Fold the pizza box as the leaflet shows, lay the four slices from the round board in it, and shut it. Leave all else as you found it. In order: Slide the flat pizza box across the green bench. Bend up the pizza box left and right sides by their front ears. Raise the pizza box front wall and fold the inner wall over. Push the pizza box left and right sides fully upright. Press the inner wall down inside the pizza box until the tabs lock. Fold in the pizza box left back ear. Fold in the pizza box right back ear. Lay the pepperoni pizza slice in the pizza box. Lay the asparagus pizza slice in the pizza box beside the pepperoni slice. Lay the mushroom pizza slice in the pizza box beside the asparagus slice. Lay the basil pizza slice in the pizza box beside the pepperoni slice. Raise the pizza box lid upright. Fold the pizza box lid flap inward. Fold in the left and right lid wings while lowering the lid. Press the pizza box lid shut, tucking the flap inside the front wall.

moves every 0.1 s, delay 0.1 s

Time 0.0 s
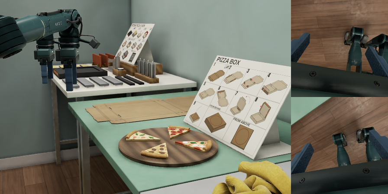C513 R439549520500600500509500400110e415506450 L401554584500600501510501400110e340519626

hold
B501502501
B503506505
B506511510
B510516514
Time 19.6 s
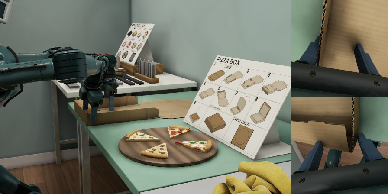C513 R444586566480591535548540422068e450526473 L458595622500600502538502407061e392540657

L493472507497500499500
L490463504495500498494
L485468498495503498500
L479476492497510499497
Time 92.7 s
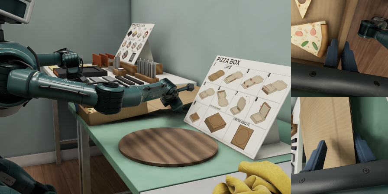C513 R533582597524548584551567446048e472553493 L429590597509600504408510461009e399542667

R477473491496479481500e500490484 L502500500498500506500
R472468488497479480495 L501500500499501504500
R469471485496477480500
R469478484494476480494 L499501500500501502500
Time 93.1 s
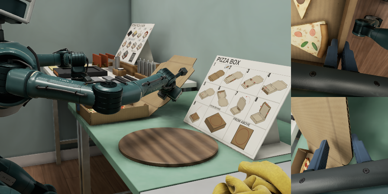C513 R523571593511549586582544465043e471550486 L430590598502600500408501461009e399543667

R468483483493474478500
R467487482492473476493
R468492482492472476500e498489488
R470495483492471476493
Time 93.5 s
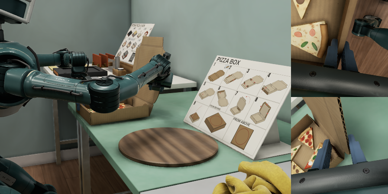C513 R509563585496557582599511498031e470547479 L430590598501600499408501461009e399543667

R473497484493471475500
R476496485494472475494
R484493490495481484500
R493485496496491494495
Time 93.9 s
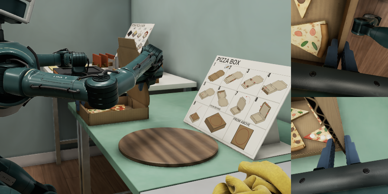C513 R497561577487570571588476540018e469543476 L430590597500600500407500462009e399543666

R499469501497500502500
R501453503498505507500e503475513
R501449505500505509500e503473514 Le500498501
R500450508503504509496
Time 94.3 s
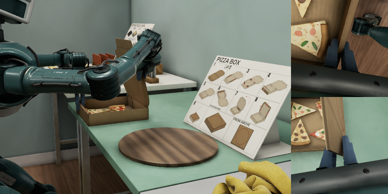C513 R495548577484573567587478545013e471536480 L430590597500600500408500462009e399543666

R495452516509502509500
R491456523514501509500
R492463524515500508500
R493470520513500507500
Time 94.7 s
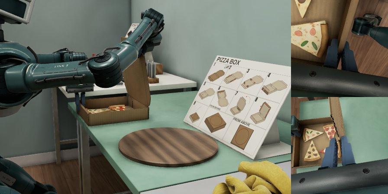C513 R493527584477561576591485539009e472530487 L430590598500600500408500462009e399542667

R495483512508500504500
hold
hold
hold
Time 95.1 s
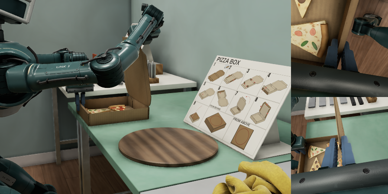C513 R491519589474550582591486538009e472531490 L430590598500600500408500462009e399542667

R500500500500500500491
hold
hold
hold
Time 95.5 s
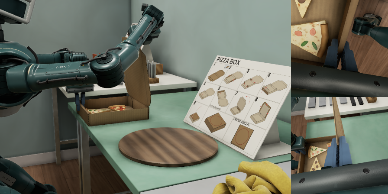C513 R491519589474550583592486538002e472531490 L430590598500600500408500462009e399542667

R500501500504500492500e499501491 L501500500
R501502500510500477500 L503500501
R501503500515500465500 L504500502
R502504500517500458500e494520469 L505500502
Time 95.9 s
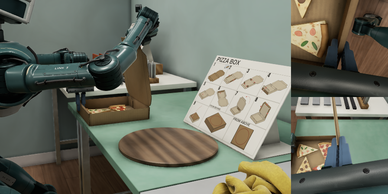C513 R491519589485546587585462535002e472532486 L430590598500600500408500462009e399542666

R503505500519500455500e493523470 L506500502e500502499
R503506500519501454500e492527474 L506500502e500499499
R503507500519501454500e491530479 L505500502
R504508501519501454500e491533485 L505500502
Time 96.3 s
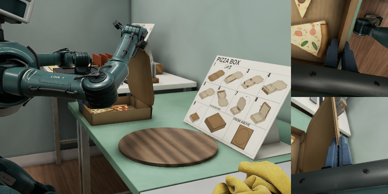C513 R492521589509522597540410516002e469542473 L433590599500600500407500462009e399542666

R505508502517500458500 L505500502
R504507501514500466500 L504500502
R504505501509501478500 L503500501500500500510
R503503500503500492500 L501500500500499500506
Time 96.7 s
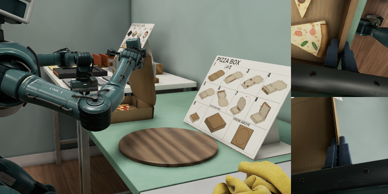C513 R493524590513491599483402494002e465557470 L434590600500600500407500462009e399542666

R502500500497500506500 L501500500500499500519
R501498501492500518500 L500499500
R501497501488500529500 L499491502
R501495501484500539500e508464505 L499476504500501500500
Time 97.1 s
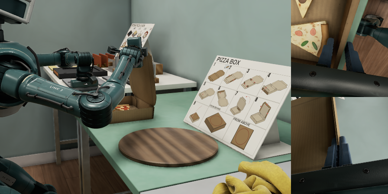C513 R494523590514500599498400500002e466555470 L435589600500600500408500462028e399542666

R501495501484500540500e508467511 L498462510
R501496501487500533500e507476514 L498453518500500499500
R500498500491500522500e504485510 L499449528501500498495e478468512
R499499500496500510500 L501449537502500497500e470461513
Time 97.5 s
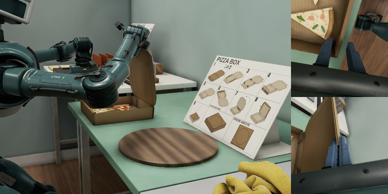C513 R494521590507527596549415520002e469542474 L434572606501600500407501462028e396535669

L504450542503500495500e465462512
L507451545503500495500e467469509
L512452543502500495500e474472503
L520453538501500495500e483474498
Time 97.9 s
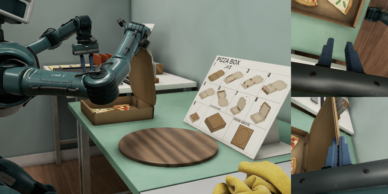C513 R494521590506529596553418522002e469540475 L436549624508600504408509463023e382519674

L531457532499500495500e497476492
L544463526497500495500e514484488
L552469523494501496500e526489484
L555475522493501497500e533491479
